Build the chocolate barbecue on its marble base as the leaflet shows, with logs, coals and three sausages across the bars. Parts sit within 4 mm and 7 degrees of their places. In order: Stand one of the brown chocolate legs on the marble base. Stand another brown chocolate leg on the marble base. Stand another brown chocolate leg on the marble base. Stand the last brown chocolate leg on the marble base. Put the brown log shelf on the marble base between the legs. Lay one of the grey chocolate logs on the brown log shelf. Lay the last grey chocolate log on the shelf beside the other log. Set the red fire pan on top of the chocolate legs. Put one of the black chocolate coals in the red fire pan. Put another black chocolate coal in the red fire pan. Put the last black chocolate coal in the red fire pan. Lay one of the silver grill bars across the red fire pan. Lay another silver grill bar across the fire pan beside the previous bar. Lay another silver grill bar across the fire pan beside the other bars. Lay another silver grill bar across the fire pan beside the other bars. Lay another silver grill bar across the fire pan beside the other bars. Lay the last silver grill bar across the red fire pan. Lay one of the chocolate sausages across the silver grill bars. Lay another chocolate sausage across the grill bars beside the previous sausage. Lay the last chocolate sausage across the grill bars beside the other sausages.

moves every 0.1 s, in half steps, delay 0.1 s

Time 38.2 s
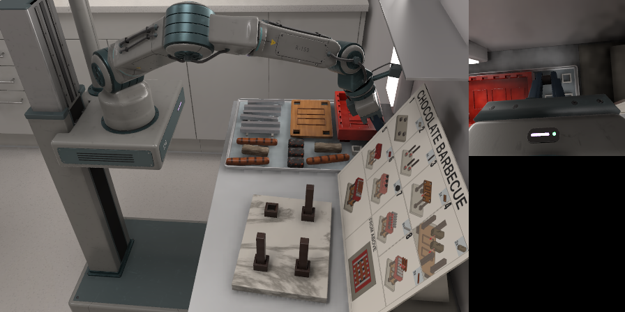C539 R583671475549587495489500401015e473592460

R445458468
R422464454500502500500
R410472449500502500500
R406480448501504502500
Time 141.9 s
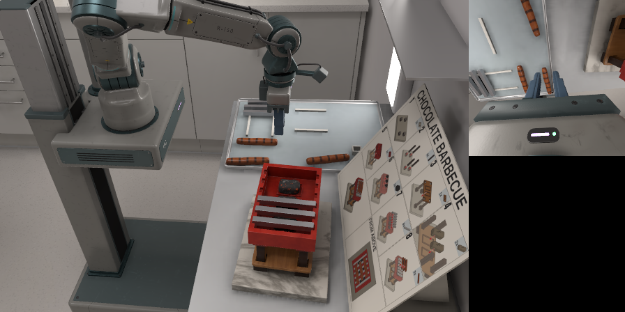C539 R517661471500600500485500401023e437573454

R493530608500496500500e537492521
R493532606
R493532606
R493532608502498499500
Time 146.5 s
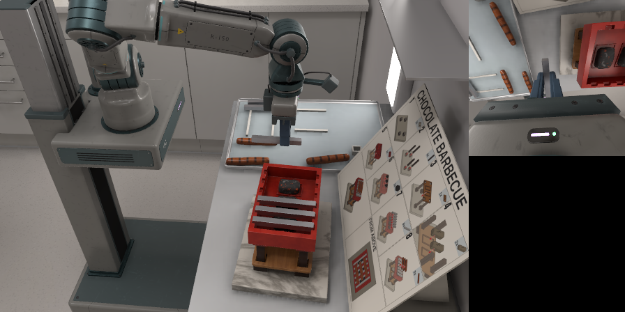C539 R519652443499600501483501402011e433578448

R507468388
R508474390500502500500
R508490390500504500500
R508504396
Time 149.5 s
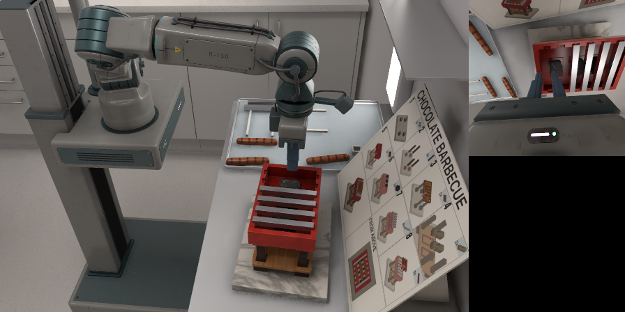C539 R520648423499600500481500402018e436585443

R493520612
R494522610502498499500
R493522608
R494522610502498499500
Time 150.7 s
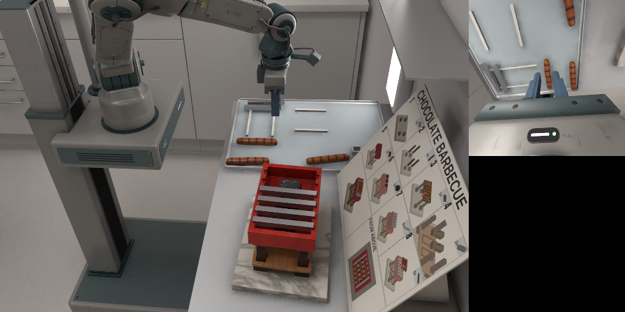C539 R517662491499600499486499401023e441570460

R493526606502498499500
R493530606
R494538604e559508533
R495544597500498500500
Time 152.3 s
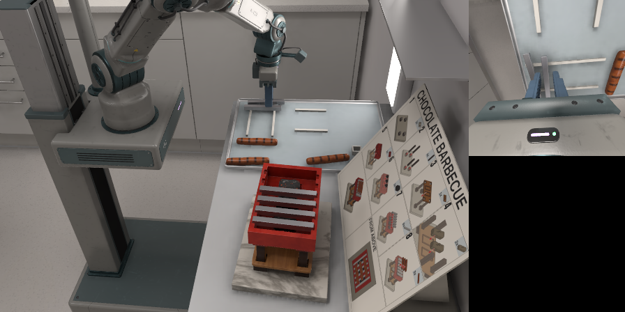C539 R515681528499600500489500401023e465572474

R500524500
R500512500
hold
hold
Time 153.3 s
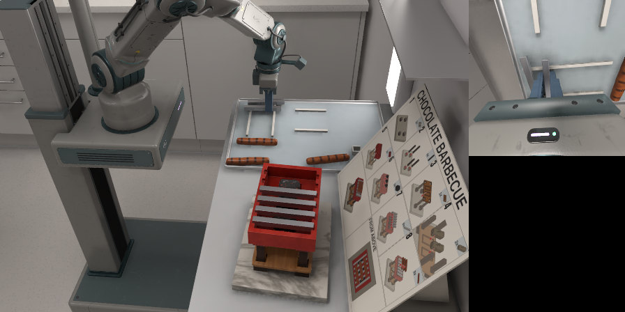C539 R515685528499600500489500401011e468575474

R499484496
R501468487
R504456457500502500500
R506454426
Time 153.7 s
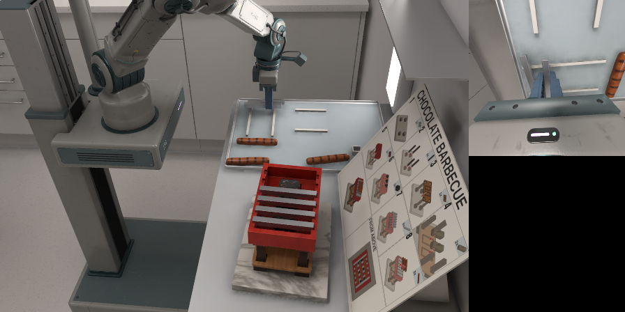C539 R515681526500600500489500401011e466573474

R507454400500502500500
R507458394500502500500
R508464391
R508466391498502501500
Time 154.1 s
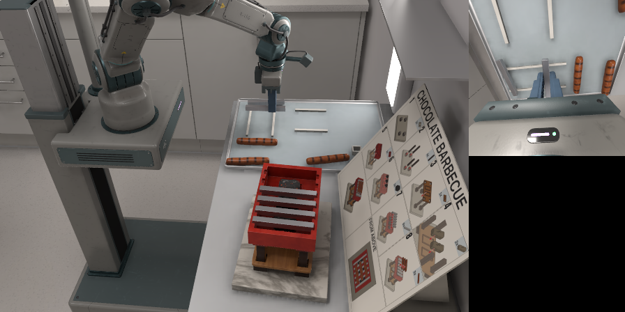C539 R516671503500600501487500401011e450571463

R508466390
R508466391500504500500
R508468390500504500500
R508468390
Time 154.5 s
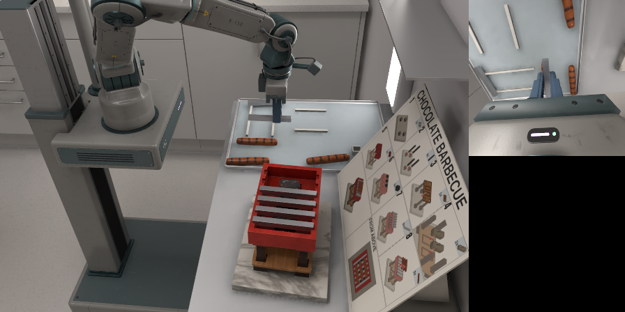C539 R518665484500600501485501401011e442572458

R508466391498502501500
R508466391498504501500
R508466391
R508468391500502500500
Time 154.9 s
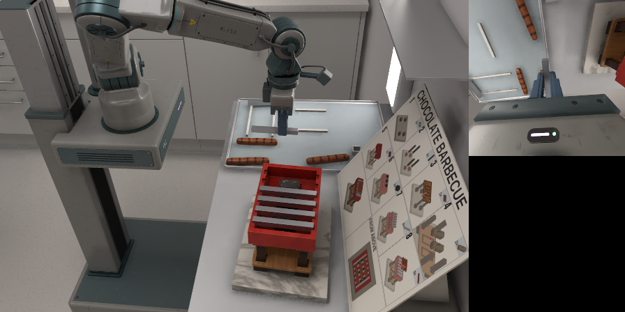C539 R519658461499600500483500401011e436574453

R508468390500502500500
R508468390
R508470390498504501500
R510472389
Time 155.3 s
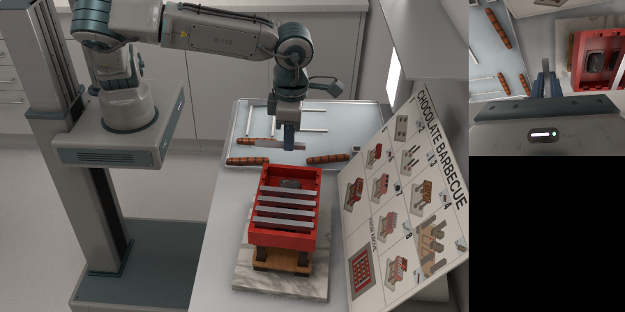C539 R521652438499600501482501402011e435579448

R508480391
R508488398499502498500
R507500421
R504508447
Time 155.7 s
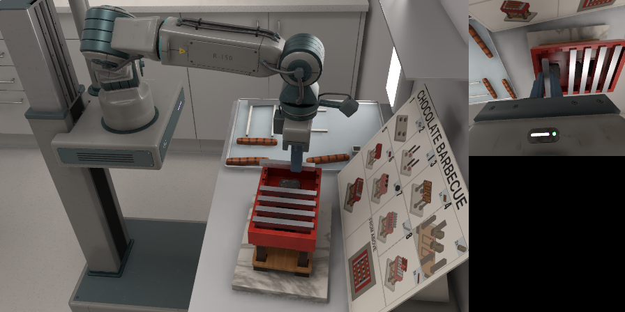C539 R522648417499600501480501402011e438586444

R504506476498500501500
hold
hold
hold
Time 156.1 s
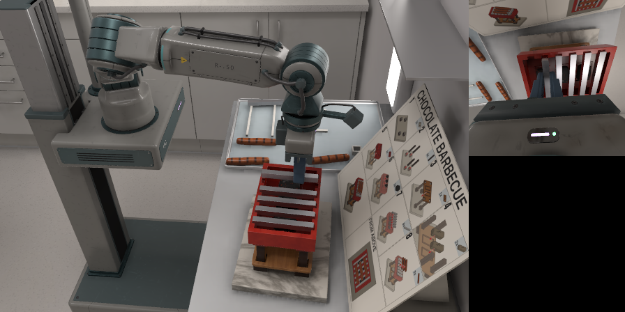C539 R523649412499600500480500402011e441589442

R498512501
R499522502
R501526502
R500522500
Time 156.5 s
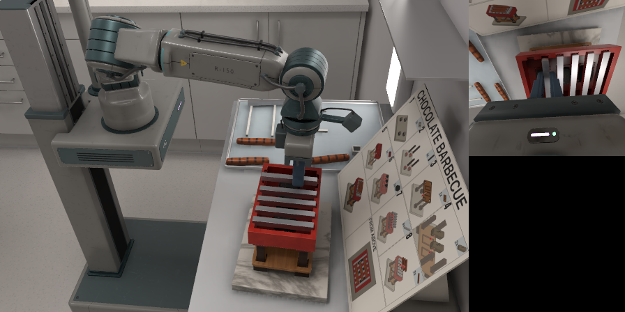C539 R523652412499600500480500402011e440589442

R500514500
hold
hold
R500502500500500500510
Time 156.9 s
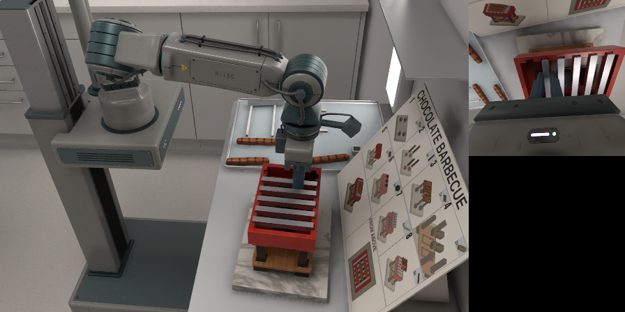C539 R523654412499600500480500402011e440590441

R500502500500500500507
hold
hold
R501498502
R500484500
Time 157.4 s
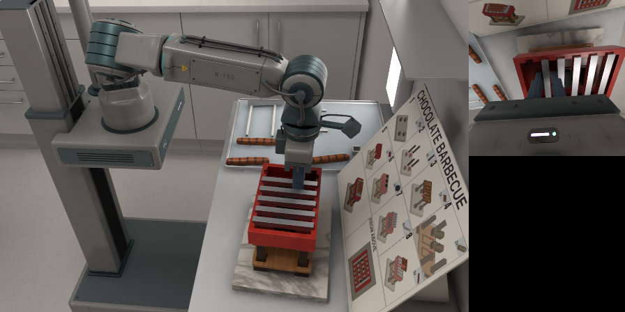C539 R523655412499600500480500402018e440591441

R500470506
R498464538500498500500
R496472572500496500500
R495488597500496500500
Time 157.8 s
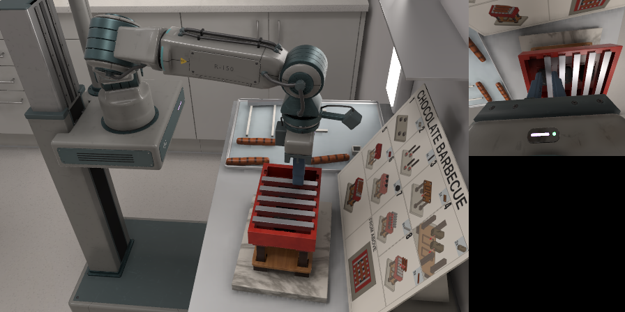C539 R523650415499600500480500402018e440588443

R495506607500496500504
R496518609500496500500
R496524609502496499500
R494526610502496499500
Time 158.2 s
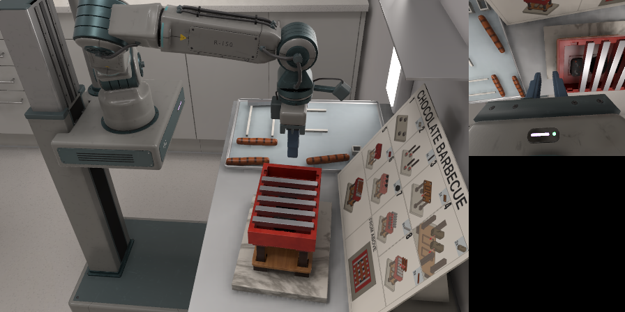C539 R522650436500600499483499401022e435580447

R493528608502494501500
R495526607501494502500
R497526607500494500500
R495526607
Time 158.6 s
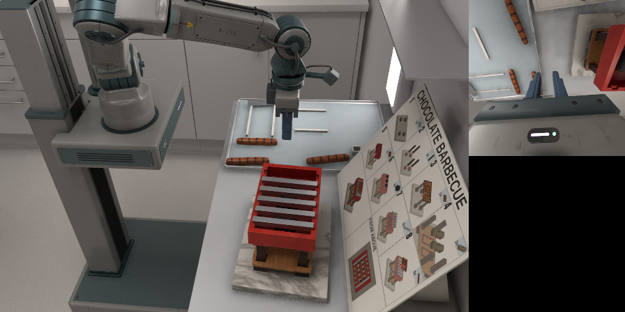C539 R521656461499600500487500401022e437574453

R493526608502496499500
R495526607502494499500
R495528607500494500500
R495528607500494500500
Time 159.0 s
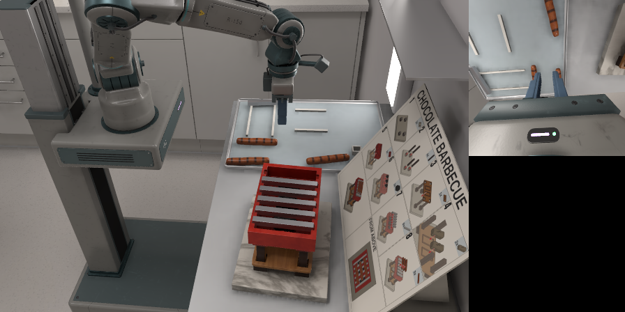C539 R520662483500600500491500400022e443571459

R495526607501494502500
R495526607502496501500
R495528607502496499500
R495528607
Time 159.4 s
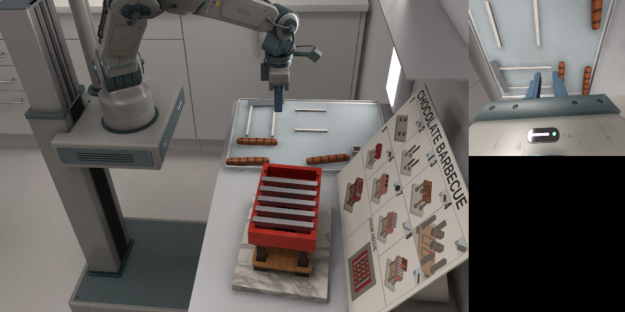C539 R519667502499600500494500400022e450570464

R495530607500496500500
R496532603500496500500
R496532595502496499500
R496526572502496499500
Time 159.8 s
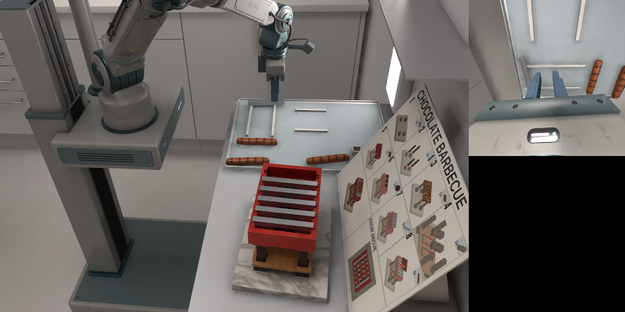C539 R518673524499600499497499400022e462571473

R497518547
R500508521500498500500
R500502506
hold
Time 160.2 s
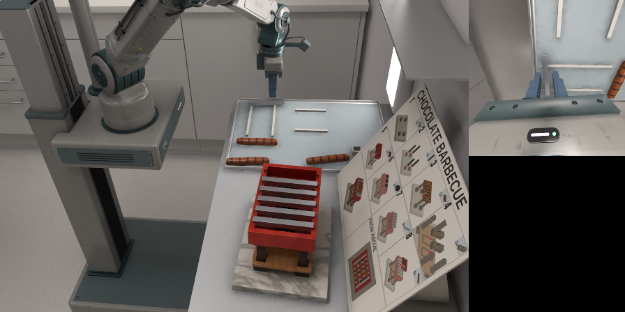C539 R518677535499600500499500400022e469572479

hold
R498508499
R494518500
R494530500500502500500
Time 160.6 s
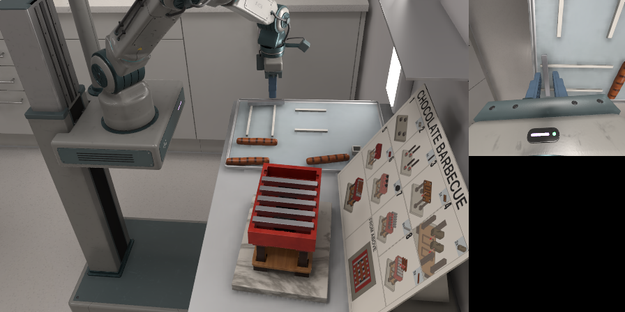C539 R517678535499600500499500400022e469572479

R494536500
R496532499
R498524501
hold
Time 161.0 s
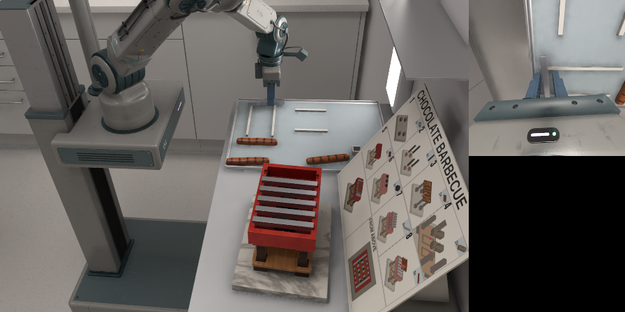C539 R516685535499600500498500400022e472575479

R500504500
hold
R500500500500500500478
hold
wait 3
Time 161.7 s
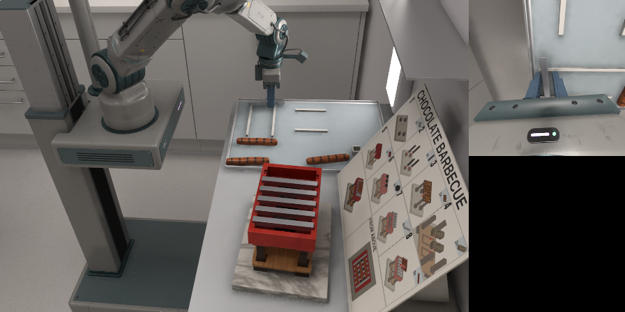C539 R516686535499600500498500400022e473575479

hold
hold
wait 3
R499484496
R501468487
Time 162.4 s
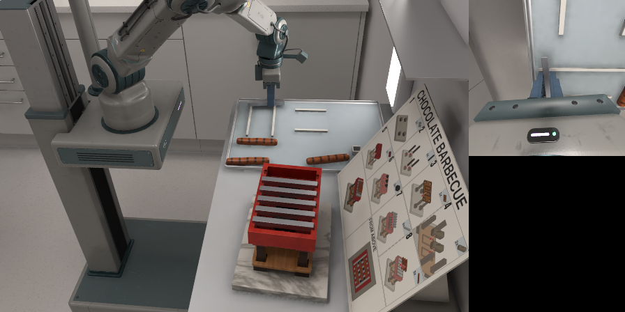C539 R516686535499600500498500400011e473575479

R502456456500502500500
R505454424500504500500
R507454400500504500500
R505458395500504500500
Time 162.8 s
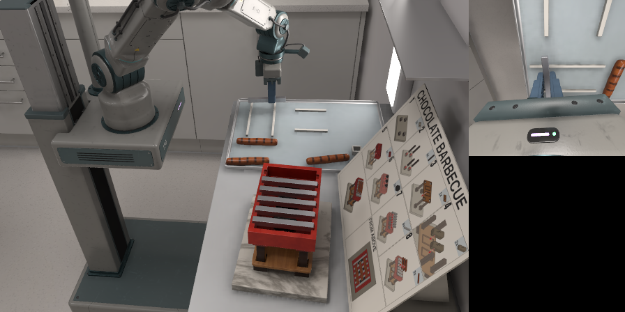C539 R517678527499600500497500400011e465572474

R507464392500504500500
R506466390500504500500
R506466390500506500500e446506457
R506466390498506501500
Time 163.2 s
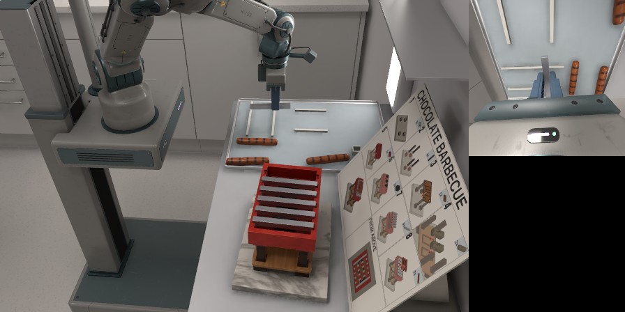C539 R518670505500600500494500400011e451570465

R508468390498506501500
R506468390500506500500
R506468390500506500500
R506468390498506501500
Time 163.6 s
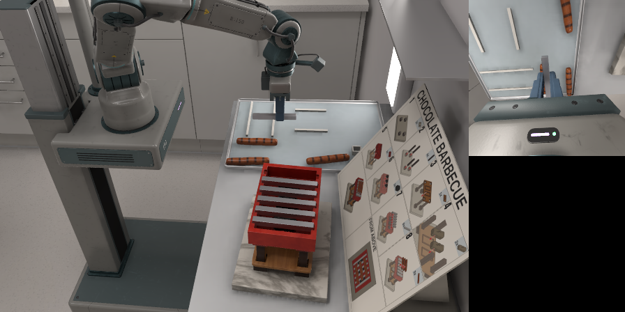C539 R519663482500600501490501401011e441572457

R508468390498506501500
R506466390500506500500
R506466390500504500500
R506468390498504501500
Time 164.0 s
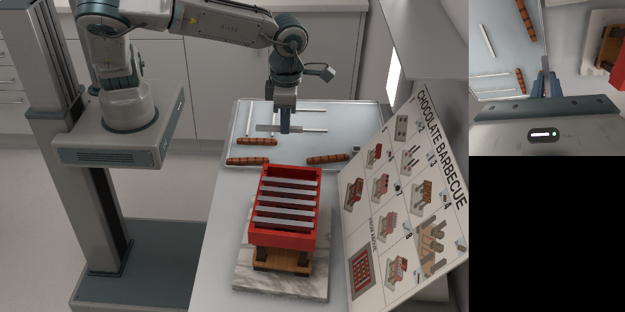C539 R520656459499600501486501401011e436575452

R508470390498504501500
R508474390500504500500
R508480390500504500500
R506488396498504501500
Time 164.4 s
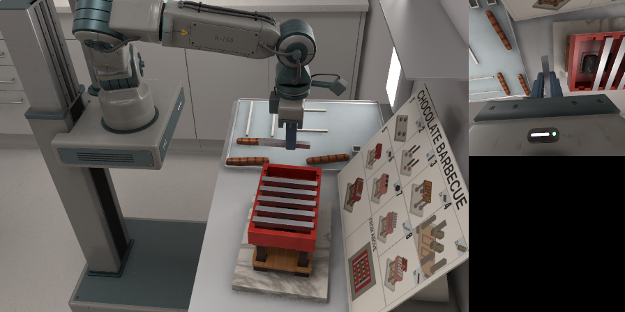C539 R522650437499600501483501401011e436580448

R505498422498504501500
R502506449498504499500
R502508477
hold
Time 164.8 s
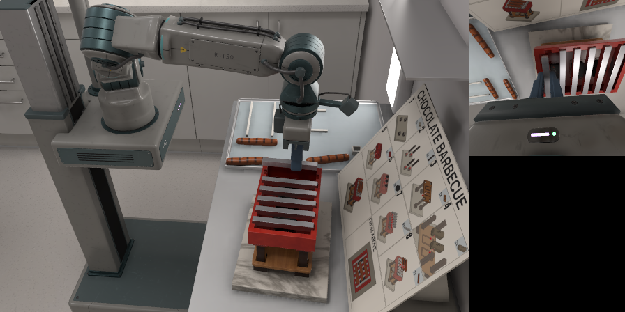C539 R522649420499600501480501402011e439586444

hold
hold
hold
hold
R504510499
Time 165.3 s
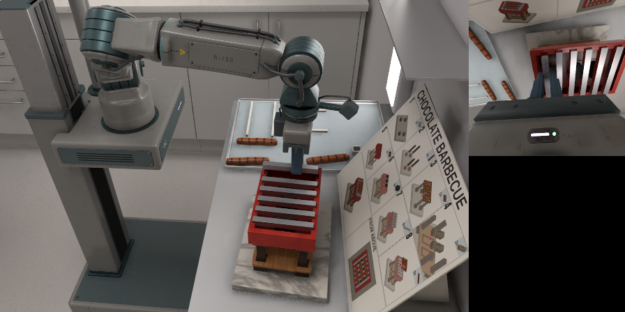C539 R523650419500600500480500402011e438586444

R506520500
R504526501
R501522502
R500514500
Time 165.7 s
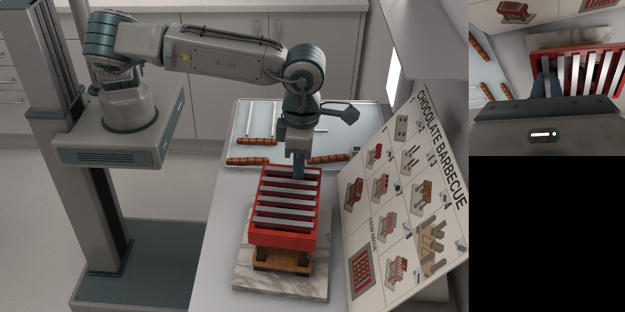C539 R523653419500600500480500402011e439587443

hold
hold
hold
R500502500500500500510
R500502500500500500507
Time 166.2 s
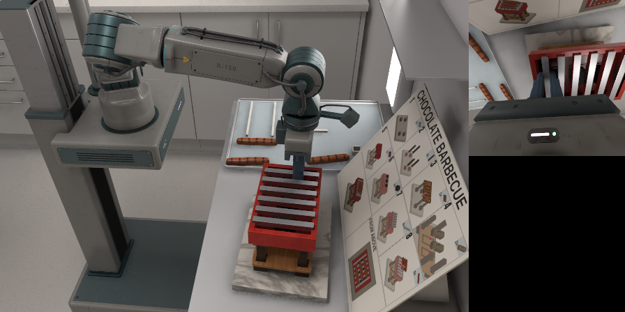C539 R523654419499600500480500402011e439588443

R500502500
hold
R500494500
R500478500
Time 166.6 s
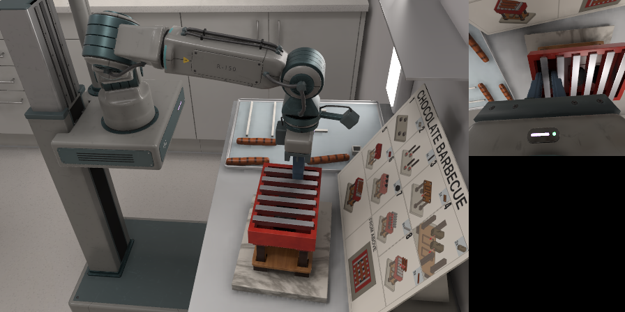C539 R523655419499600500480500402018e439588443

R508464514500496500500
R520458540500490500500
R531478564500486500500
R540510580500484500500
